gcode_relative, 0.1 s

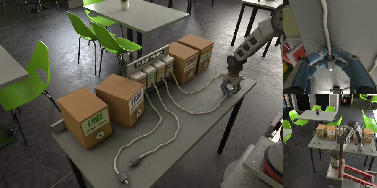R -42 -411 19, -17 0 -98, -2 -100 0, 8, tips 18 -12 147, 18 11 147, -18 22 147, -18 -22 147. Camera 1042 -80 836, -54 -55 -64, -71 71 -1

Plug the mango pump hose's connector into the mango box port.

G91 G1 X0.0 Y0.0 Z0.0 A0.0 B0.0 C0.0 S0.0
M100 (thumb) 0.0 1.5 0.0
M100 (index) 0.0 -1.2 0.2
